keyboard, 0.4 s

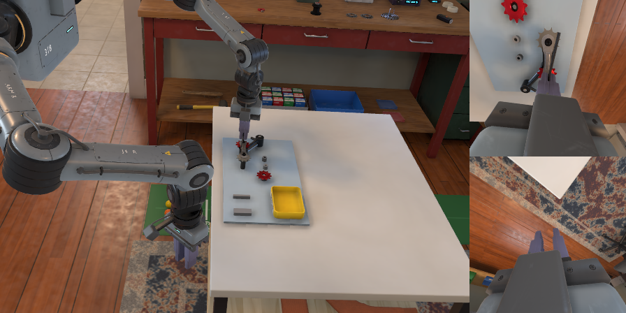R -54 870 781, 0 100 0, 74 0 -68, 22. L 91 883 1338, 0 100 0, -99 0 12, 3. Base. Camera 984, 4 59 81, 100 -7 0

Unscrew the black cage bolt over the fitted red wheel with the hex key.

L> a7 r1 w5 e51 x3
